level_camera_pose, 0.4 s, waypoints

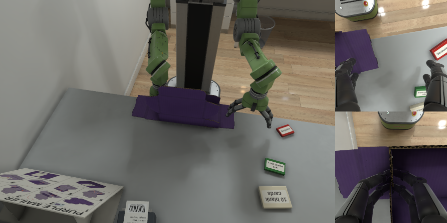R -55 827 601, 0 100 -1, 99 0 -17, 0, tips 19 -4 145, 18 9 145, -18 6 146, -18 -8 146. L 314 776 502, 4 100 -4, 92 -5 -38, 126, tips 18 84 141, 18 -84 141, -18 -84 141, -18 84 141. Base. Camera 1643, -3 82 57, 100 3 0
R486707400500600499599500483000t500500500i500500500m500500500r500500500 L579694376504600496592495462126t500500500i500500500m500500500r500500500 B500500500

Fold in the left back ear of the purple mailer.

R486710401500600500599500483000t500509496i500487495m500486494r500514494 L576703357505599484598492483126t500517486i500481487m500481487r500519487
